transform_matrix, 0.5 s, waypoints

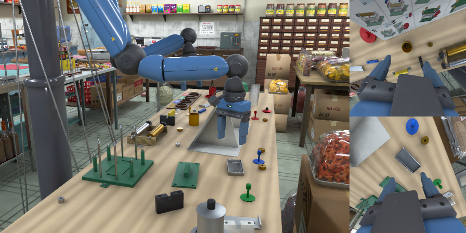R 576 -261 936, 0 0 -100, 76 -65 0, 68. L 461 222 1010, 9 -1 -100, -75 -66 -6, 88. Base. Camera 416 -1187 1273, -2 96 -28, 100 2 1
right matrix: 0.651 0.759 0.001 0.576 0.759 -0.651 -0.002 -0.261 -0.001 0.002 -1.000 0.936; gripper: 0.068
left matrix: 0.654 -0.752 0.087 0.461 -0.754 -0.657 -0.008 0.222 0.064 -0.060 -0.996 1.010; gripper: 0.088
base: 0.000 0.000 0.000

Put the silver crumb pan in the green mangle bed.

right matrix: 0.164 0.986 -0.003 0.584 0.986 -0.164 -0.003 -0.249 -0.003 -0.002 -1.000 0.907
left matrix: 0.121 -0.992 0.036 0.396 -0.993 -0.122 -0.010 0.223 0.014 -0.034 -0.999 0.963
